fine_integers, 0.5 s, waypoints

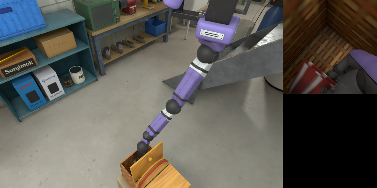R 116 485 458, -68 33 -66, 66 -12 -74, 5, tips 18 38 120, 22 59 122, 4 57 123, -13 56 120, -28 56 107. Base. Camera -84 903 1714, 34 -62 -71, -88 -48 0
11619,48520,45778,-18627,-14100,4793,511,1768,3834,11989,2187,5941,12220,433,5749,12294,-1310,5614,12005,-2780,5603,10738,0,0,0

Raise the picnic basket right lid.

11302,48377,44006,-18965,-14194,4675,0,1686,6544,10407,2067,4537,11818,490,4432,11603,-1256,5415,11927,-2782,5589,10751,22,-1,0
